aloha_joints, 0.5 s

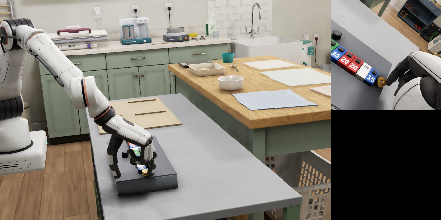R joints 61 32 84 21 60 -97, 478 -510 81, -6 0 -100, 100 -2 -6, 51, tips 22 19 176, 20 120 178, 9 62 105, -14 57 94, -30 55 85. Torso joints 405. Base. Camera 334 -1684 605, 20 94 -27, 97 -23 -5
[1.057, 0.556, 1.471, 0.375, 1.053, -1.685, 0.37, 0.022, 0.019, 0.176, 0.020, 0.120, 0.178, 0.009, 0.062, 0.105, -0.014, 0.057, 0.094, -0.030, 0.055, 0.085, 0.405, 0.000, 0.000, 0.000]

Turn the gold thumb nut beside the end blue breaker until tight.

[1.091, 0.523, 1.523, 0.382, 1.062, -1.732, 0.34, 0.022, 0.019, 0.176, 0.022, 0.111, 0.178, 0.009, 0.062, 0.105, -0.014, 0.057, 0.094, -0.029, 0.055, 0.085, 0.405, 0.000, 0.000, 0.000]
